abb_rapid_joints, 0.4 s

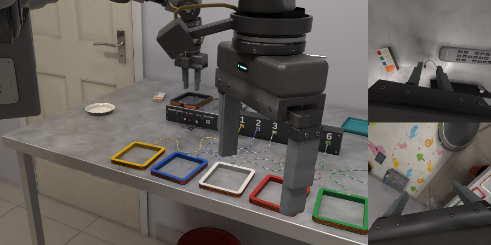R joints -1 117 4 127 -74 23 132, 341 -486 261, 0 0 -100, 0 100 0, 110. L joints 96 33 -118 59 -69 12 -25, 655 435 65, 5 4 -100, 60 -80 0, 35. Torso joints 798. Base. Camera 148 -772 444, 34 86 -37, 93 -37 1
T_ROB_R: MoveAbsJ [-1.0,117.0,3.7,127.4,-73.6,23.1,131.8], vmax, fine, tool0;
T_ROB_R: g_MoveTo 110.0;
T_ROB_L: MoveAbsJ [95.6,33.2,-118.0,59.0,-69.0,12.2,-25.3], vmax, fine, tool0;
T_ROB_L: g_MoveTo 34.6;
Set_torso [798.3];
Set_base [0.0,0.0,0.0];

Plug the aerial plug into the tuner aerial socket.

T_ROB_R: MoveAbsJ [-0.9,116.9,3.6,127.4,-73.7,23.1,131.7], vmax, fine, tool0;
T_ROB_L: MoveAbsJ [92.6,32.7,-116.4,57.1,-68.4,10.4,-19.4], vmax, fine, tool0;
